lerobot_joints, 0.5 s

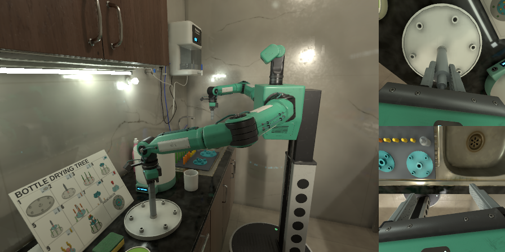R joints 124 77 -121 126 -82 88 -133, 437 -379 291, 0 0 -100, 0 -100 0, 110. L joints 83 59 -98 71 91 -76 42, 648 528 131, 0 0 -100, 50 -86 0, 27. Torso joints 758. Base. Camera 356 1268 609, 16 -96 -23, -99 -16 -2
{"right_j1.pos": 124.3, "right_j2.pos": 76.7, "right_j3.pos": -120.7, "right_j4.pos": 125.8, "right_j5.pos": -82.3, "right_j6.pos": 87.9, "right_j7.pos": -133.1, "right_grip.pos": 100, "left_j1.pos": 83.3, "left_j2.pos": 59.3, "left_j3.pos": -97.8, "left_j4.pos": 71.2, "left_j5.pos": 91.3, "left_j6.pos": -76.1, "left_j7.pos": 42.1, "left_grip.pos": 24, "t1.pos": 758.1, "forward.pos": 0.0, "left.pos": 0.0, "turn_left.pos": 0.0}

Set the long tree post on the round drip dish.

{"right_j1.pos": 124.1, "right_j2.pos": 76.6, "right_j3.pos": -120.8, "right_j4.pos": 125.9, "right_j5.pos": -82.6, "right_j6.pos": 87.6, "right_j7.pos": -133.0, "right_grip.pos": 100, "left_j1.pos": 82.7, "left_j2.pos": 59.4, "left_j3.pos": -97.6, "left_j4.pos": 71.0, "left_j5.pos": 91.6, "left_j6.pos": -75.5, "left_j7.pos": -20.8, "left_grip.pos": 0, "t1.pos": 760.6, "forward.pos": 0.0, "left.pos": 0.0, "turn_left.pos": 0.0}
